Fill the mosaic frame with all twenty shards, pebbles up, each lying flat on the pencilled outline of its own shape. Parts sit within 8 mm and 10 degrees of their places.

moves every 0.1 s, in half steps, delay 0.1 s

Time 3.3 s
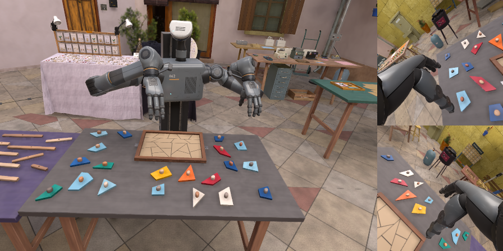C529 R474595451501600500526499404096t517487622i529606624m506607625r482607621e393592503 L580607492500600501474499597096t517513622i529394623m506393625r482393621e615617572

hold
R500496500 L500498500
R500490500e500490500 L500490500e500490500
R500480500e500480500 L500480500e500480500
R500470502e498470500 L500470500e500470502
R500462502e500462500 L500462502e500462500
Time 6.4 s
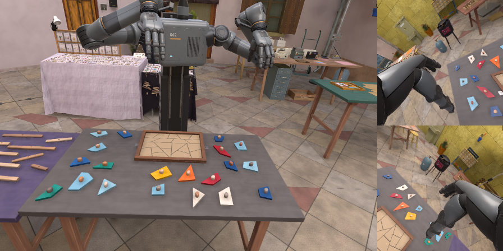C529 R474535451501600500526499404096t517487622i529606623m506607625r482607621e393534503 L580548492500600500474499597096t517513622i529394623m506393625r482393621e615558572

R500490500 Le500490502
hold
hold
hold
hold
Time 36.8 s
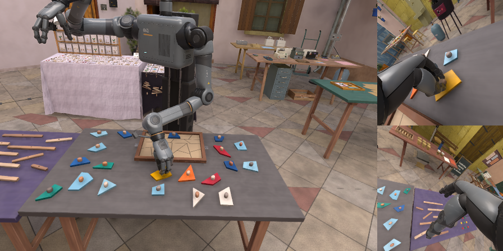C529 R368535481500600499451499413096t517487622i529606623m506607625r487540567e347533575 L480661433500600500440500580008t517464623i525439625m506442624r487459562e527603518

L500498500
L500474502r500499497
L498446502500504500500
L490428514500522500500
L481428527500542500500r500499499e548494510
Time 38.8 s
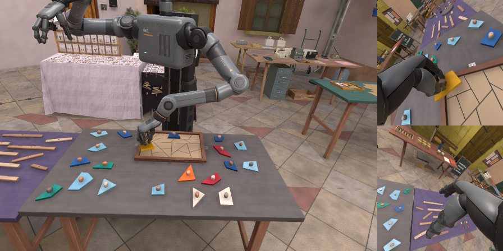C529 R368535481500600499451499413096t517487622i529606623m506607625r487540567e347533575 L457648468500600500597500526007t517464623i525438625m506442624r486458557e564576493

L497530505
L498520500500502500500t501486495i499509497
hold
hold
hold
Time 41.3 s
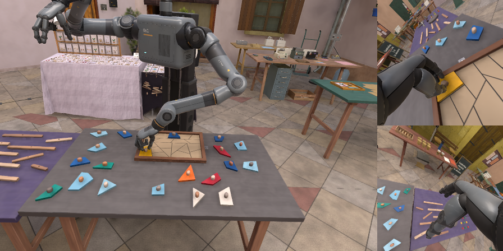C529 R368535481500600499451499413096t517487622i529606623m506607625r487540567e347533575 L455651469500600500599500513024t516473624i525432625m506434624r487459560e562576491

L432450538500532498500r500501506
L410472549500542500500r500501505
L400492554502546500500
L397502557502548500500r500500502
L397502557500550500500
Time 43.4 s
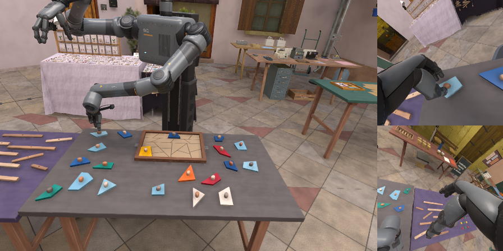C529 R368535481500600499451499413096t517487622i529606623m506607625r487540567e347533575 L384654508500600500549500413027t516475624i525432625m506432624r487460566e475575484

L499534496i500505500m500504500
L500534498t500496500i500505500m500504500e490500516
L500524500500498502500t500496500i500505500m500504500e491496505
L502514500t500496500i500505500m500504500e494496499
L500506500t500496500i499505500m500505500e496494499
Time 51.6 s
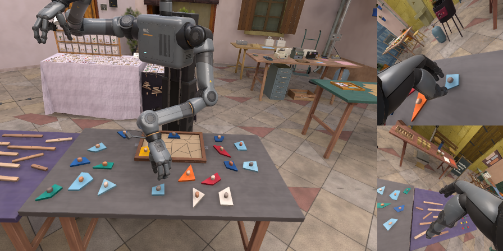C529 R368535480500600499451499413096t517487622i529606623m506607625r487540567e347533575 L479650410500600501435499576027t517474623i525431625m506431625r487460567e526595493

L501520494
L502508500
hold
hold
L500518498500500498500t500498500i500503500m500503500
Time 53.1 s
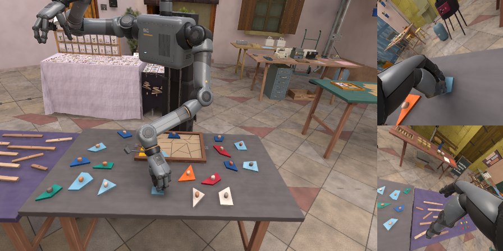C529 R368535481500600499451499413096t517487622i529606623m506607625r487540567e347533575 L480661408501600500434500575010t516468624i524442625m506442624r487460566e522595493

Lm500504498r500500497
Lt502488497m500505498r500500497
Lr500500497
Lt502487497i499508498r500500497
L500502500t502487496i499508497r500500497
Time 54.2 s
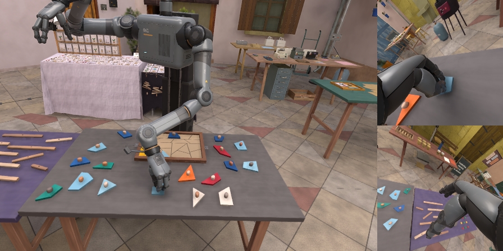C529 R368535481500600499451499413096t517487622i529606623m506607625r487540567e347533575 L480661408501600500434501575008t516467624i524442625m506442624r487458557e522595493

L500478500e509498495
L499450504500502500500e522498499
L494428529500516500500e543502516
L490422560500534500500e565504535
L486448593500554500500e586502553
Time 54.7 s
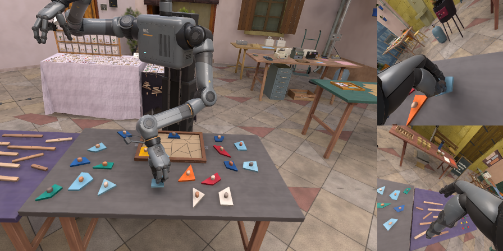C529 R368535480500600499451500413096t517487622i529606623m506607625r487540567e347533575 L478647416500600499447501585008t517467624i524442625m506443624r487458556e531596496

L483480613500568500500e597496561
L481498624502574500500e599486559
L479500624502576500500e594472550
L479502624502576500500e588462538
L479504624500574500500e580456527
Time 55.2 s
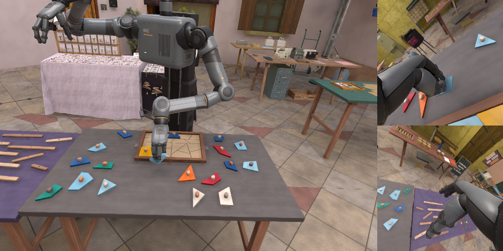C529 R368535480500600499451499413096t517487622i529606623m506607625r487540567e347533575 L473645445501600500505500600008t517467624i524442625m506443624r487458556e556590510

L481504624500574500500
L482504620502572500500
L484514603502562500500
L487526581502550502500
L492534545502530502500
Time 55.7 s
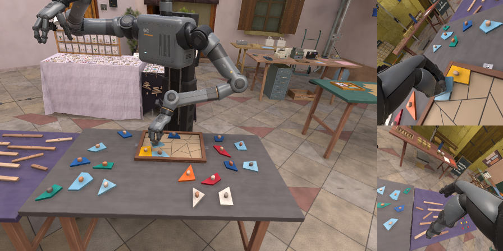C529 R368535481500600499451499413096t517487622i529606623m506607625r487540567e347533575 L469648474501600499560500580008t517467624i524442625m506443624r487458556e569581513

L496534517
L498522502
hold
hold
hold
L503504504500504500500
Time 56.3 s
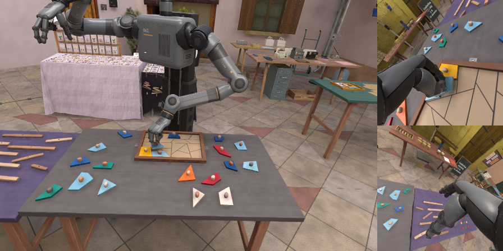C529 R368535481500600499451499413096t517487622i529606623m506607625r487540567e347533575 L468653476500600500564500577008t517467624i524442625m506443624r487458556e569581514

L503510506500508500500
L503516504
L500520502
L496520499
L495516497t501484494i499510496m500506497r500499500
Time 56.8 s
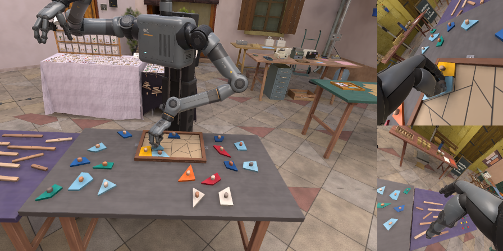C529 R368535481500600499451499413096t517487622i529606623m506607625r487540567e347533575 L468657477500600500566500575008t517467624i524442625m506443624r487458556e568582514

L497510494
hold
L500502500
hold
Lt501487496i499508497m500505498
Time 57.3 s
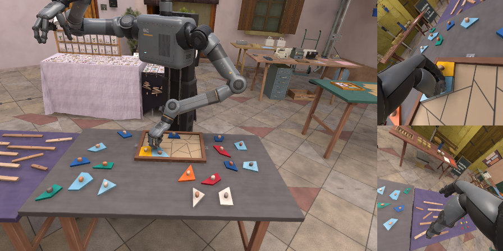C529 R368535481500600499451499413096t517487622i529606623m506607625r487540567e347533575 L468659476500600500566500575008t517467623i524442625m506443624r486457556e568583514

Lt501489497i499507498m500504498
Lt501492498i500505499m500503499
L500500500t500497499i500502499m500501499
L500502500t500500499i500500499m500499500
Lt500501500i500499500e501496492
Lt500501500i500498500m500498500
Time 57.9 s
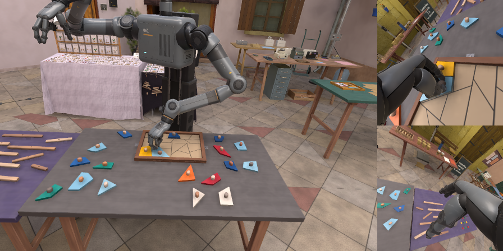C529 R368535481500600499451499413096t517487622i529606623m506607625r487540567e347533575 L468659476500600500566500575011t516469623i525441625m506441625r486457556e568582513

Lt500502500i500498500m500498500
L500494500t500505500i501493500m500493500r500501502
L498468500500502500500t500507500i501492500m500492500r500501505
L488442500500506500500t501504500r500501505
L452440501500528500500r500501505
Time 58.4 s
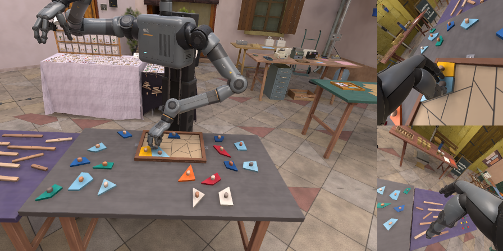C529 R368535481500600499451499413096t517487622i529606623m506607625r487540567e347533575 L467653476500600500568500573026t516475623i525432625m506433625r487458561e569580511

L413454500500552498500r500501505
L391476499500568498500r500501504
L381494498502574500500r500501503
L381502498502574500500
L379502498500576500500
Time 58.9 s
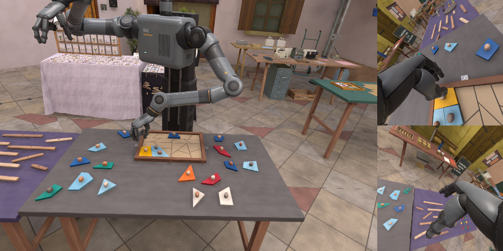C529 R368535480500600499451499413096t517487622i529606623m506607625r487540567e347532575 L443647476501600500595499530027t517475623i525432625m506432625r487460566e550579483

L379504500502576502500
L381504500502576502500
L381504498502574500500
L384504496500572500500
L392506495500566500500
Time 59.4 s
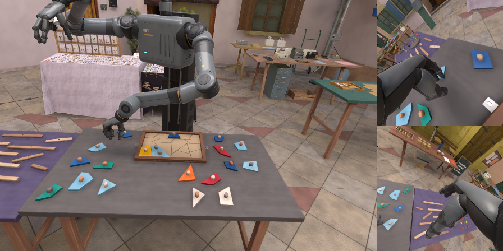C529 R368535480500600499451499413096t517487622i529606623m506607625r487540567e347532575 L411649475501600500592499462027t517475623i525432625m506432625r487460567e510565461

L405510499500558502500
L436520505502540502500
L468530504500520502500
L490522499500508502500
hold
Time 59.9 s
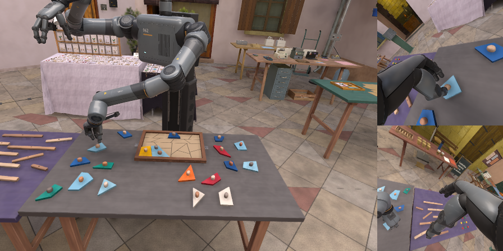C529 R368535481500600499451499413096t517487622i529606623m506607625r487540567e347532575 L393654475500600500572500430027t517475623i525432625m506432625r487460567e487567469

hold
L500502500
hold
L500502500t500499500i500503500m500502500
L504516497498500498500t500496500i499506500m500505500
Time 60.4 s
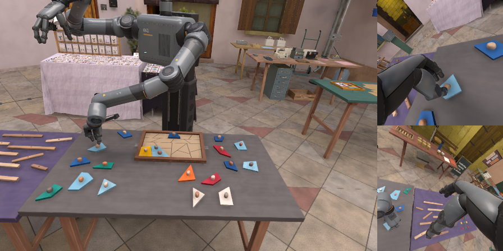C529 R368535481500600499451499413096t517487622i529606623m506607625r487540567e347533575 L393654475500600501571500430027t517475623i525432625m506432625r487460567e487567469

L505532493i499506500m500505500
L503534495t500496500i499506500m500505500
L500526498t500497500i499506499m500505500
L500514500t500497500i499506499m500505500
L500506500t500497500i499506500m500505500
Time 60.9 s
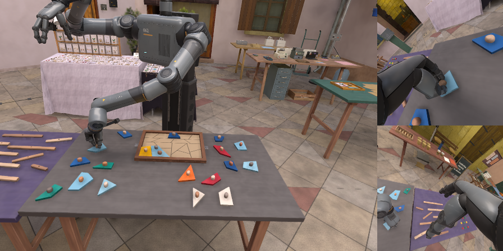C529 R368535481500600499451499413096t517487622i529606623m506607625r487540567e347533575 L394661474501600500571499430013t517470623i525441625m506440625r487460567e484570473

Lt500501500i500499500m500505500
Lt500498500i500501500m500501500
Lt500492498i500503498m500502498r500500499
Lt501487497i500506498m500504497r500500497
Lt501490497i500504498m500504498
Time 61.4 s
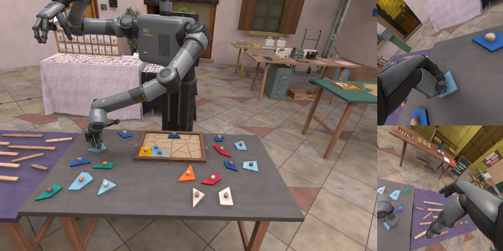C529 R368535481500600499451499413096t517487622i529606623m506607625r487540567e347533575 L394662474501600500571499430009t517469623i524443624m506443624r487460565e484570473

Lt501490497i500505498m500505498r500500497
Lr500500497
Lr500500497
Lr500500497
L500502500
L500504500r500499497
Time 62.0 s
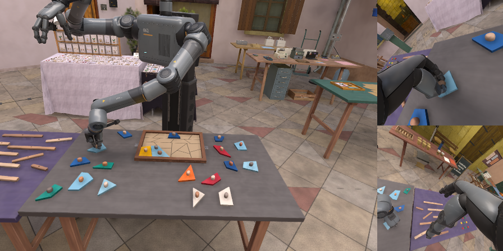C529 R368535481500600499451499413096t517487622i529606623m506607625r487540567e347533575 L394662474501600500571499430009t517468623i524443624m506443624r487460560e484570473

Lt501489498
Lt501488496i499506498m500506497
Lt502486496i499507498r500499499
Lm500507497
L502502500r500499499
L502482500500498500500r500499499
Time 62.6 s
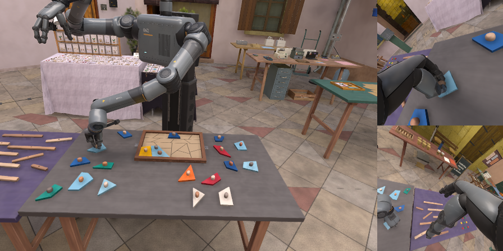C529 R368535481500600499451499413096t517487622i529606623m506607625r487540567e347533575 L394662474501600500571499430009t517468623i524443624m506443624r487458557e484570473

L502456500500496500500
L512430500500484500500
L531420504500468500500
L550444509500450500500
L560478514502438500500e606504477
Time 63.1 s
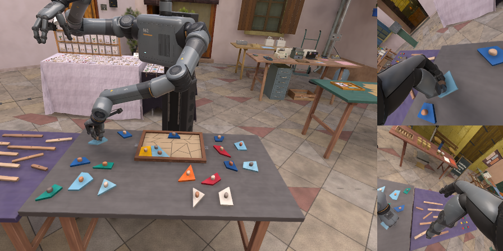C529 R368535481500600499451499413096t517487622i529606623m506607625r487540567e347533575 L400646474501600499586498448009t517468623i524443625m506443624r486457556e500563461

L566496521502434502500e615550514
L565500519502430502500e615578547
L565500515500428502500
L566502513500426500500
L566500513500428500500
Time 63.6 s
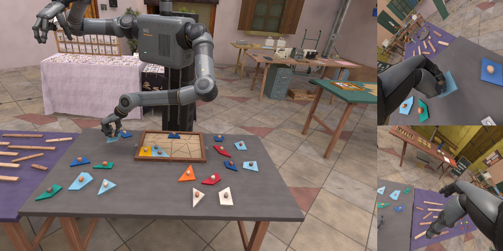C529 R368535481500600499451499413096t517487622i529606623m506607625r487540567e347533575 L417646479500600501600500509009t517468623i524443625m506443624r486457556e529579473

L568502511500428500500
L568502511498426500500
L566502513498428498500e542542587
L568504513500428498500e533534582
L568504513500428498500e525530581
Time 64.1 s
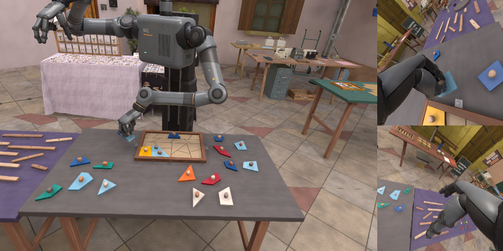C529 R368535481500600499451499413096t517487622i529606623m506607625r487540567e347533575 L435645482500600500573500568009t517468623i524443625m506443624r486457556e544591496

L568504513500426498500e520528584
L568504513500426498500e511522581
L568504513500428498500e507518578
L566506513500432498500e502516572
L558516512502440498500e499514563
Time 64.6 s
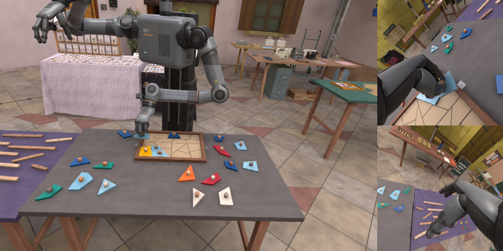C529 R368535481500600499451499413096t517487622i529606623m506607625r487540567e347533575 L453646486499600500517500599009t517468623i524443625m506443624r486457556e548597516

L546528510502452498500e495510549
L527536506500470498500e492506531
L511534505500488498500e494502513
L504522501
hold
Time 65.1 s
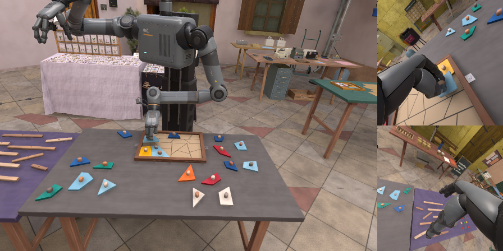C529 R368535481500600499451499413096t517487622i529606623m506607625r487540567e347533575 L459653487500600500493500600009t517468623i524443625m506443624r486457556e547598523

L500502500
hold
hold
L494502503500498498500
L488506504500496498500
L490514503
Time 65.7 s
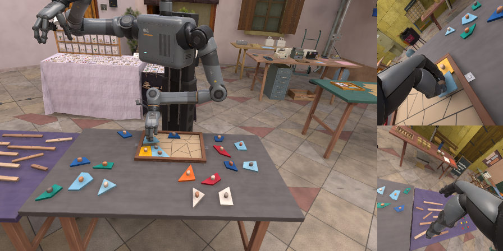C529 R368535481500600499451499413096t517487622i529606623m506607625r487540567e347533575 L458654488501600500492500600009t517468623i524443625m506443624r486457556e545599524

L496520503500498500500
L497520496
L495516493
L495510491
L497506492
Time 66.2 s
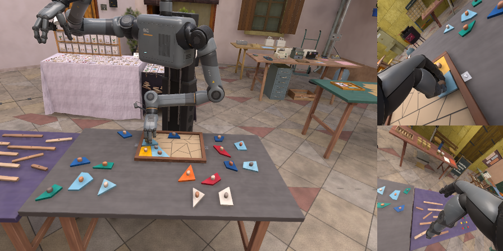C529 R368535481500600499451499413096t517487622i529606623m506607625r487540567e347533575 L457658487501600500491500600009t517468623i524443625m506443624r486457556e543599523

hold
hold
hold
L500500500t501491497i500504498m500504498
L500502500t500499500i500501500m500501500
Lt500501500i500499500m500499500
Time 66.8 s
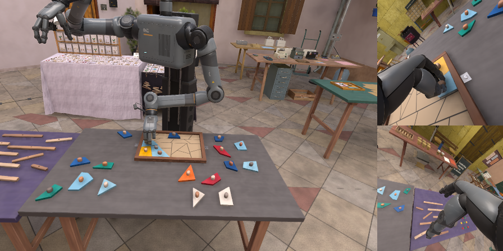C529 R368535481500600499451499413096t517487622i529606623m506607625r487540567e347533575 L457659486501600500491500600010t517469623i524443624m506442624r486457556e543599523

Lt500501500i500499500m500498500
Lt500502500i500498500m500498500
L500494500t500502500i500497500m500497500
L504468499500502500500t500506500i501490500m500491500r500501503
L514442496500508500500t500504500r500501505e525490491
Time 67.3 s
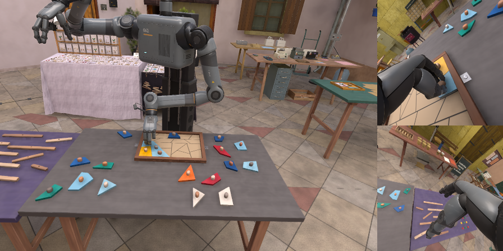C529 R368535481500600499451499413096t517487622i529606623m506607625r487540567e347533575 L456658486501600500491500600016t517472623i525440625m506439625r486457556e543599523

L546440486500530500500t500502500r500501505e577462471
L581456475500554500500r500501506e629422452
L603476468500568500500r500501505e651378439
L609492467500574500500r500501504e638344433
L608502465500576500500e612322434
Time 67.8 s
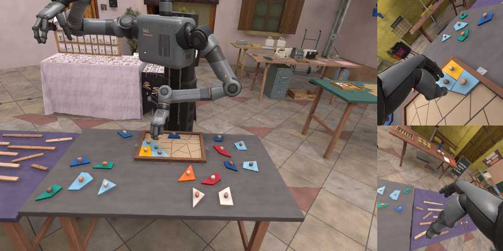C529 R368535481500600499451499413096t517487622i529606623m506607625r487540567e347533575 L474646480500600499532501595027t517475623i525432625m506432625r487459565e574575511

L608504465500576500500e577316441
L608502465500574500500
L610502465500574500500
L609506467502574500500
L611508469502572498500
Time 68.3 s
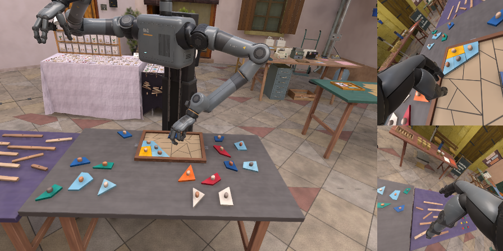C529 R368535480500600499451499413096t517487622i529606623m506607625r487540567e347533575 L503647471499600499586501552027t517475623i525432625m506432625r487460566e586538504

L616508466501572496500
L616506464500572498500
L612504462500574500500
L614504462502576500500
L614504460502576498500
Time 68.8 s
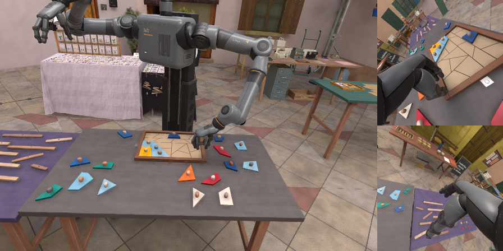C529 R368535481500600499451499413096t517487622i529606623m506607625r487540567e347533575 L533648463500600499599500486027t517475623i525432625m506432625r487460566e588540508

L612504462502574498500
L603508468500568498500
L589516472500560498500
L558526480502540498500
L529534488502520498500
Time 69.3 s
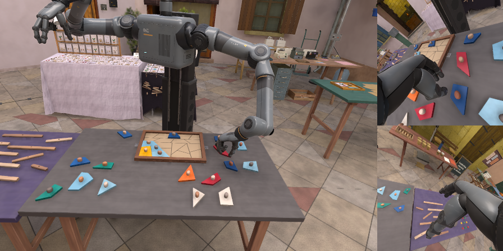C529 R368535481500600499451499413096t517487622i529606623m506607625r487540567e347533575 L559650454499600500573500431027t517475623i525432625m506432625r487460566e582547498

L510528497500508498500
hold
hold
hold
L508502497502498498500
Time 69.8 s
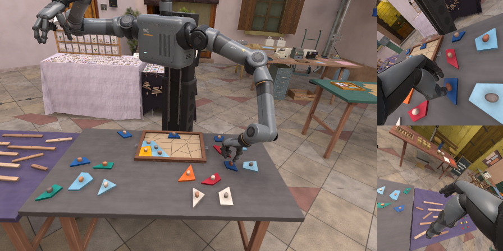C529 R368535481500600499451499413096t517487622i529606623m506607625r487540567e347533575 L561654454500600500568500427027t517475623i525432625m506432625r487460566e581550497

L515506494t500497500i500503500m500503500
L511520494500498500500t500495500i500505500m500505500
L504532499m500505500
L500532502t500496500i500505500m500505500
L498524500t500496500i500505500m500505500
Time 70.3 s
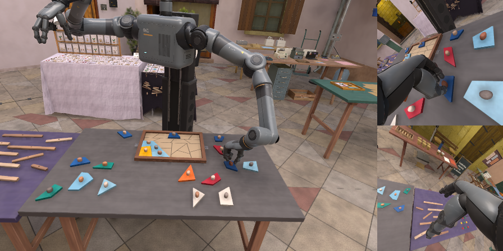C529 R368535481500600499451499413096t517487622i529606623m506607625r487540567e347533575 L563659453500600501569500428018t517470623i525436625m506437625r487460566e579556496

L500514500t500496500i500505500m500505500
L500506500t500499500i500501500m500501500
Lt500494498i500503499m500502499r500500499
Lt501487496i500505498m500505497r500500497
Lt501484495i499507498m500506497
L500502500i499507497m500506497r500500497
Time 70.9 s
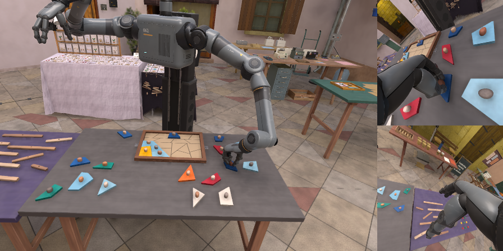C529 R368535481500600499451499413096t517487622i529606623m506607625r487540567e347533575 L563661453500600500569500428011t517468623i525440625m506441624r487460564e578557496

L500502500i499508497m500507497r500500497
Lr500500497
Lr500500497
hold
L500498500m500506498r500499497
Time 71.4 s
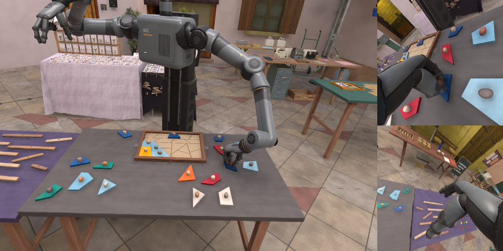C529 R368535481500600499451499413096t517487622i529606623m506607625r487540567e347533575 L563661453500600500569500428011t517467623i525440624m506441624r487460559e578557496

L500474500
L496448503500498500500
L474428514498488500500t502485496r500499499
L444426532500478500500
L416450548500468502500
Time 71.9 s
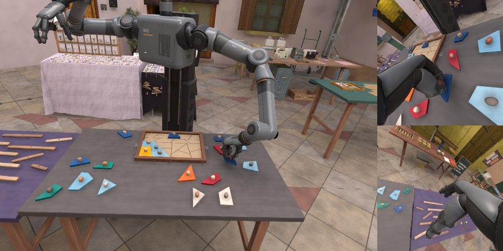C529 R368535480500600499451499413096t517487622i529606623m506607625r487540567e347533575 L558648456501600500575499434011t516467623i525440624m506441624r487458557e584543499

L398480554500462502500
L391496557500458502500
L391500557500458502500
L391500559500458502500
L391500559500456502500
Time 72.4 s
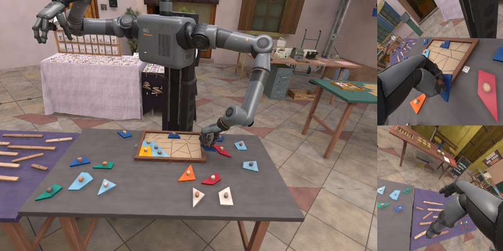C529 R368535480500600499451499413096t517487622i529606623m506607625r487540567e347533575 L530646471501600500594499466011t516467623i525440624m506441624r487458557e587534505

L391500559500456502500
L395498557498458502500
L413498546498466502500t503485495m500507497r500499500
L436500533500476502500
L447500527500480502500e489514477
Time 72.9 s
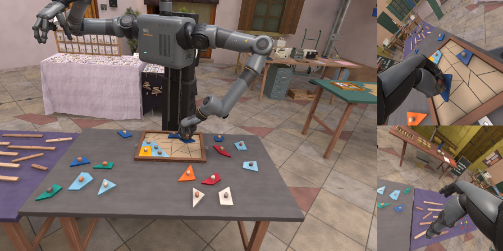C529 R368535481500600499451499413096t517487622i529606623m506607625r487540567e347533575 L506646484501600500600499498010t517467623i525439624m506441624r486457557e586535502

L447500527500480502500
L453500525500484502500
L466498515500488502500
L473498512500490502500
L478498513500490500500e469492452
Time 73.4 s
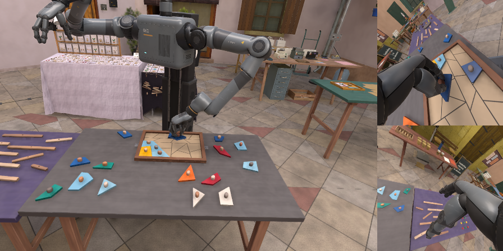C529 R368535480500600499451499413096t517487622i529606623m506607625r487540567e347533575 L495646489499600500599501512010t517467623i525439624m506441624r486457557e580534489

L480500513500490498500e477500465
L478500513500492498500
L478500517502492500500
L478500515500492500500
L478500515500492500500
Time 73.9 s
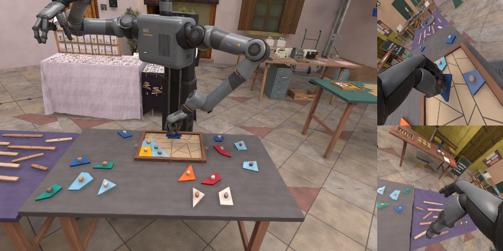C529 R368535481500600499451499413096t517487622i529606623m506607625r487540567e347533575 L489646493500600500598500520010t517467623i525439624m506441624r486457557e575537483

L453500525500482500500
L419498541500468502500
L401498556500462500500
L395500561500460500500
L408510553498464500500
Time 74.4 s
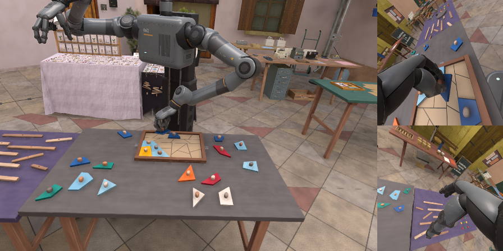C529 R368535480500600499451499413096t517487622i529606623m506607625r487540567e347533575 L469646504500600501589500546010t517467623i525439624m506441624r486457557e566561481

L425522541498470500500e433612523
L453530525500480500500e448572519
L479532511
L496522503
L500510500
